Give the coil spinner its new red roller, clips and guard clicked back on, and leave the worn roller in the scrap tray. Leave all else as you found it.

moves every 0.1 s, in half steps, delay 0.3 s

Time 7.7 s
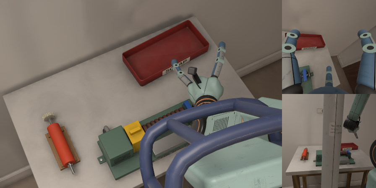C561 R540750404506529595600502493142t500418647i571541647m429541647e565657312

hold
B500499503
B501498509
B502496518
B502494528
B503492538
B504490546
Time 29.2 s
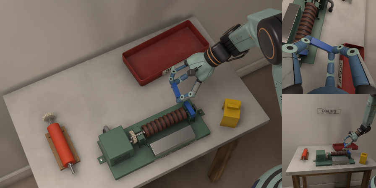C561 R525793415432571482475500597035t500447649i506510642m495510642e573677376

R571516566500512500500
R555544551499510498500
R536572534499508498500
R517588516502504499500
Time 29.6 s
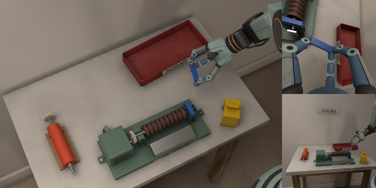C561 R541794431430571489484500599035t500447649i506510642m495510642e583680383

R505590505
R500576500
R499558498
R499540498
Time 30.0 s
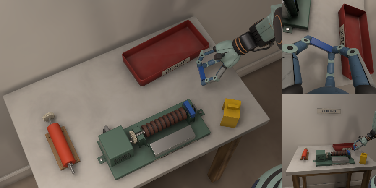C561 R548809437430571492489500599035t500447649i506510642m495510642e587691393

R499528498
R500514500
hold
hold
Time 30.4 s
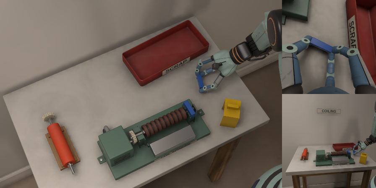C561 R548821437430571493489499599035t500447649i506510642m495510642e587702399

Rt500522498i496495497m504494497
Rt500485500i503502500m493504503
Rt500477497i504502499m491505503
Rt500471494m489505503
Rt500480495i500500499m490504503
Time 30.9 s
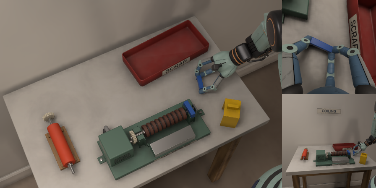C561 R548822437430571493489499599035t500447649i507511643m496511642e587702399

Rt500490499i498499501
Rt500496501m492502504
Rt500495499m493501504
Rm494499505
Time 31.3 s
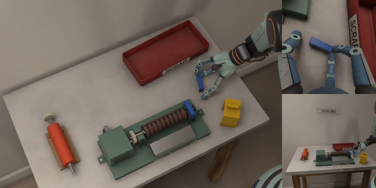C561 R548822437430571493489499599060t500417644i510512642m492513643e587702399

R500504500m496499504
Rt500499500m497498502
Rm498497499
Rm499497496
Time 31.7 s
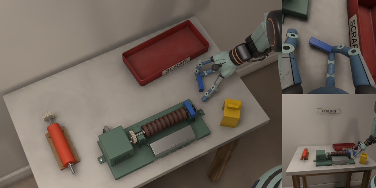C561 R548822437430571493489499599062t500412644i508511643m492513645e587702399

R497500505m499497495
R498494509m498498495
R500474508m498501498
R499450504t500502501i500499501m499501503
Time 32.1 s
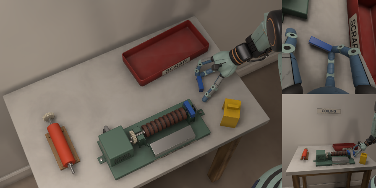C561 R548822437430571493489499599061t500411644i508511643m493511642e587702399

R500426500t500505501i500496502m500498505
R499408498t500506502i500495503m502496505
R496398493498498501500t500505501m501496504
R489404482498494501500t500504501i500497501
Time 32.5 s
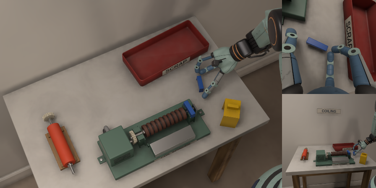C561 R548816439430571493489499599061t500411644i508511643m491510640e587698397

R475434453500484500500i500498501
R459466426500476500500t500501500m500499500
R452488413498472501500m500499500
R451498412498470501500
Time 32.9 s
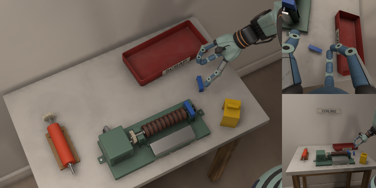C561 R547796437430571491487500599052t500418646i509506646m492506646e587684387

R451504412498472501500
R455514417498472501500
R471540446498482501500
R489564476498492501500
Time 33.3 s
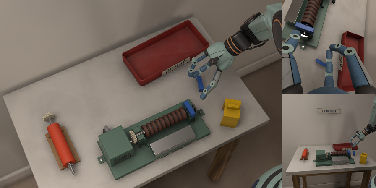C561 R536792416434571476466500594051t500420646i509505647m492505646e579677378

R499560490
R504538491
R504518493
hold
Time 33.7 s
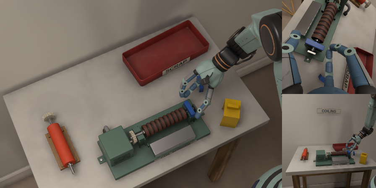C561 R531799406437571469456500590051t500420646i509505647m492505646e575681381

hold
Rm499499501
Rt500507501i492495494m508494494
Rt500532503i486492488m516489486
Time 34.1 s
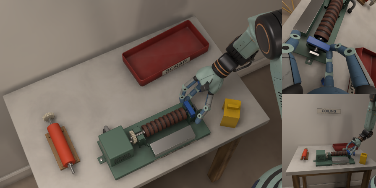C561 R532805405437571468456501590051t500420646i509505647m492506646e574684384

Rt500538502i483490486m512492489
Rt500534498i485492486m513492487
Rt500542493i486492487m513493488
Rt500551490i487491489m513491489
Rt500550488i483486483m514489488
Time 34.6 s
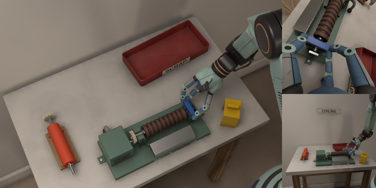C561 R532805405437571468456501590034t500438649i506503643m495503643e574684384

Rt500550487i481483481m520482480
Rt500550486
hold
hold
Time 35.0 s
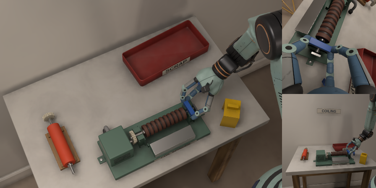C561 R532805403437571468455501590034t500445649i505508643m494509643e574684383

R499498504
R502498499
hold
R501494502
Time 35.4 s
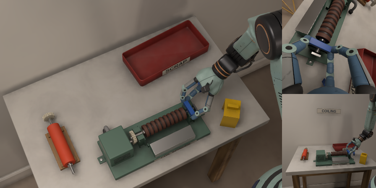C561 R532805403437571468455501589034t500445649i505509643m495509642e574684383

R501486504
R501476504
R501466504
R501460502
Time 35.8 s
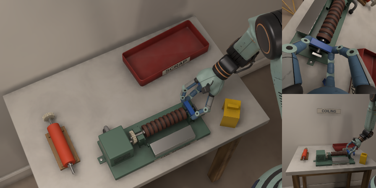C561 R533805403437571468455501590035t500447649i505510643m494510643e574683383

R500456500
R500456500
R500472500
hold
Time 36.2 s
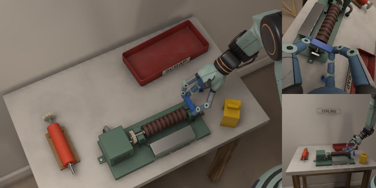C561 R533796403437571469456500590035t500448649i505511643m495511643e576678378

hold
hold
R516500514500506500500
R533500530500516500500
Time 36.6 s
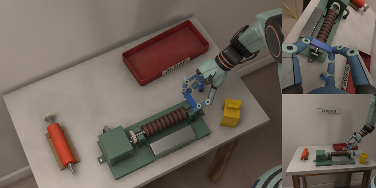C561 R533792403437571469456501590035t500448649i505511643m495511643e577675376

R552500546501524502500
R563500556500530500500
R570500562500534500500
R571500564502534499500
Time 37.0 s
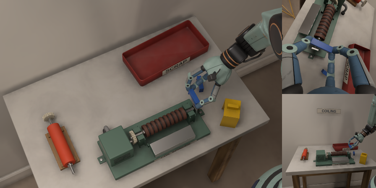C561 R539792409433570475465500594035t500448649i505511643m495511643e581676377

R571500566502536499500
R571502564500534500500
R568512562500534500500
R563526556499532498500
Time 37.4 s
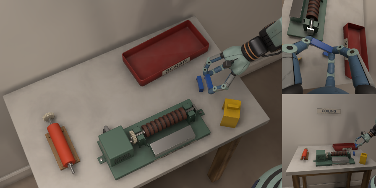C561 R554792424429570493490500600035t500448649i505511643m495511643e590676380

R544552542499522498500
R525576522502512499500
R511588510502506499500
R502586501
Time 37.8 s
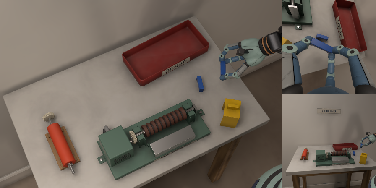C561 R567798436430571508512501599035t500448649i505511643m495511643e598682386

R500570500
R500552500
R499536498
R499524498
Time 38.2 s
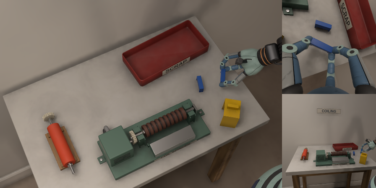C561 R568816438430571510514500599035t500448649i505511643m495511643e600694396

R500514500
hold
hold
Rt500524497i495494496m506493495
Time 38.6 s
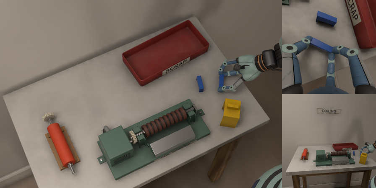C561 R568821438430570510515500599035t500448649i506511643m495511643e600698398

Rt500485500i503502500m497502500
Rt500469495i504502500m495502500
Rt500462490
Rt500474493i499500500m497501501
Rt500491498i498499500
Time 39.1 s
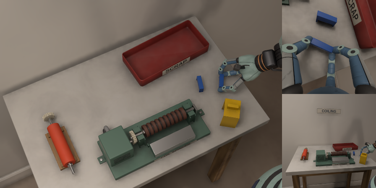C561 R568822438430571510515501599038t500447649i507513643m495513643e600698398

Rt500502503m497500503
Rt500506504i498499500m497500504
Rm497500504
Rt500503501
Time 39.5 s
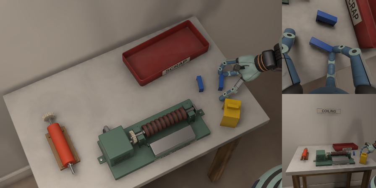C561 R568822438430571510515500599063t500411642i508513643m494512642e600698398

Rm498499501
Rm499499499
Rm500499497
R499500504m500499495
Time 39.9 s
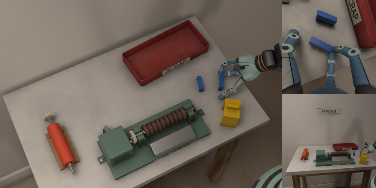C561 R568822438430571510515500599058t500417645i508512644m493512644e600698398

R501494510m500499495
R500474508
R501452502t500502501i500497501m500498503
R500428500t500504501i500495502m500496505
R498408501t500505501i501495502m500495505
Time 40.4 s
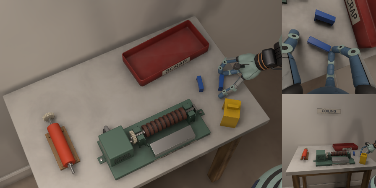C561 R568821439430571510515500599058t500417645i508512643m493511639e600698398

R495402497i500496502m499496504
R487406489498496501500t500502500i500497501
R462424473496490501500
R439450456496484501500
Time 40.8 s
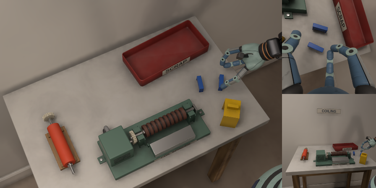C561 R568801439430571511515500599050t500422646i509507646m492507645e598684388

R423472446496480499500m500499500
R419484443494480500500
R418492441494478500500
R418494441496476501500
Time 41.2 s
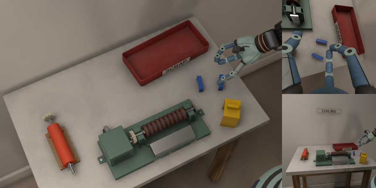C561 R556789430430571502505502600049t500423646i508505646m491506646e591675379

R417498439496476501500
R418500441494474502500
R418504441494474500500
R419508443496474499500
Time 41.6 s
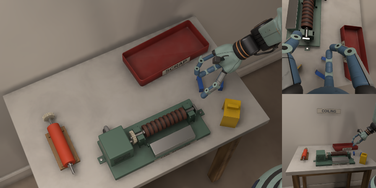C561 R539788416431571487488506599049t500423646i508505646m491505646e582673374

R418510441496474501500
R420516443496474501500
R431532450498476501500
R446550463498482501500
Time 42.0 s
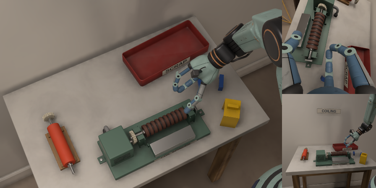C561 R521789403435571472469509595049t500423646i508505646m491505646e572674372

R472566479498490501500
R490572492
R503560495
R506540490
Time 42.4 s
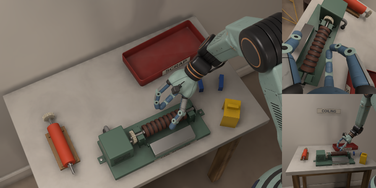C561 R510799394440571462456511589049t500423646i508505646m491505646e562681375

R504518493
hold
hold
Rt500508501i491494494m509495494
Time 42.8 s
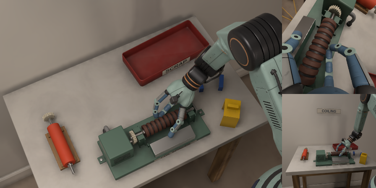C561 R510809392440570462456511589049t500423646i508505646m491505646e560687379

Rt500538501i486491488m515491488
Rt500549500i487492488m514492488
Ri487494488m513494488
Rt500537494
Rt500545487
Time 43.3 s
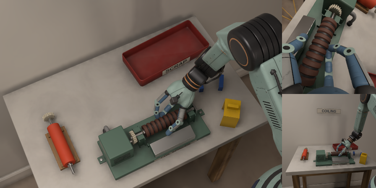C561 R510809392440570462456510589028t500446649i506501643m495501643e560687379

Rt500548482
Rt500548481m518485483
Rt500548480m519483481
Rt500548479
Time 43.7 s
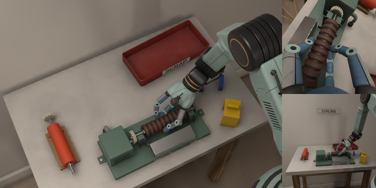C561 R511809391440570461455511589025t500456650i506507643m495507642e560687379

hold
Rm518482482
hold
R497500505
R500496500
R500482500
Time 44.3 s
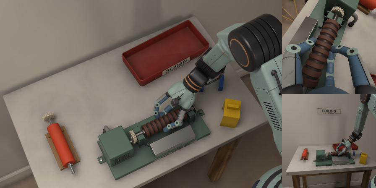C561 R511809391440570461455511589025t500458649i507508642m496508642e560687379

R499466502
R499444504
R501436502i482479484
R501442502i482476482m518476481
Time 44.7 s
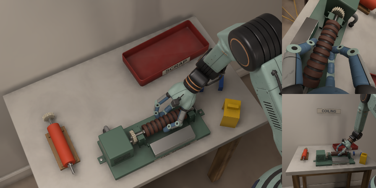C561 R511808390440571462456511589026t500460649i506511643m495511642e560686378

R500454500
R500476500
hold
hold
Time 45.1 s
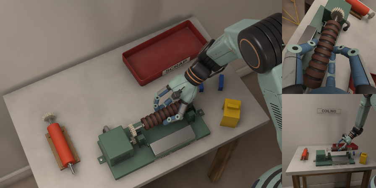C561 R511795391440571462456510589028t500463648i507513643m496513642e564677371

R502498524501502502500
R503498551
R506498577502504501500
R505500594504506501500
